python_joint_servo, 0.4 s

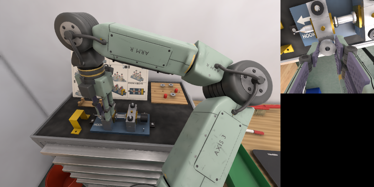R joints 44 118 -54 120 -47 103 104, 495 149 1068, 0 0 -100, -25 -97 0, 28. Torso joints 604. Base. Camera 242 6 1348, 79 5 -61, 7 -100 0
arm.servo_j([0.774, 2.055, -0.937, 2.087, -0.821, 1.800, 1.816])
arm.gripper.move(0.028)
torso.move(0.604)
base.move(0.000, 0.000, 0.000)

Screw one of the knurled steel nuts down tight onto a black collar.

arm.servo_j([0.820, 2.110, -0.960, 2.084, -0.793, 1.749, 2.663])
arm.gripper.move(0.018)
